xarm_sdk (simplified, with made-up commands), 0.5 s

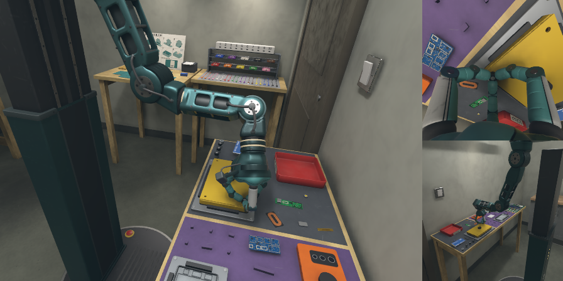R 478 -86 872, -1 1 -100, -28 96 1, 11, tips 0 -13 136, 12 7 136, -12 7 137. Base. Camera 463 -559 1305, -16 86 -48, 98 21 6
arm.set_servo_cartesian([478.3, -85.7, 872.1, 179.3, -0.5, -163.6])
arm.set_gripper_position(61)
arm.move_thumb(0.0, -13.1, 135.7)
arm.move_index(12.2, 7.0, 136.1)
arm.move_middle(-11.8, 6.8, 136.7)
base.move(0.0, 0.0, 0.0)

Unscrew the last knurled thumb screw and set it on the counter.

arm.set_servo_cartesian([478.5, -85.6, 875.0, 180.0, 0.3, -114.3])
arm.set_gripper_position(0)
arm.move_thumb(0.0, -5.3, 130.6)
arm.move_index(0.3, 0.1, 126.9)
arm.move_middle(1.0, -1.1, 127.3)
